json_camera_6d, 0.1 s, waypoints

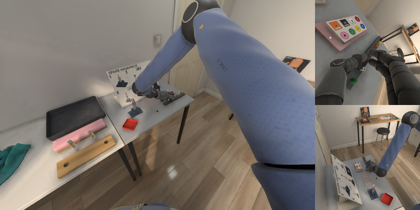R 113 -64 918, 62 7 78, 76 -29 -58, 4, tips 0 -13 176, 15 14 178, -15 14 178. Base. Camera 598, 0 -75 -66
{"arm": {"position": [0.113, -0.064, 0.918], "rotation": [-0.183, -0.955, 0.234, 0.762, -0.288, -0.581], "gripper": 0.004, "thumb": [0.000, -0.013, 0.176], "index": [0.015, 0.014, 0.178], "middle": [-0.015, 0.014, 0.178]}, "base": [0.000, 0.000, 0.000]}

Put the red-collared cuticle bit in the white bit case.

{"arm": {"position": [0.113, -0.064, 0.918], "rotation": [-0.175, -0.955, 0.238, 0.760, -0.285, -0.584], "gripper": 0.009, "thumb": [0.000, -0.018, 0.177], "index": [0.015, 0.014, 0.178], "middle": [-0.015, 0.014, 0.178]}, "base": [0.000, 0.000, 0.000]}
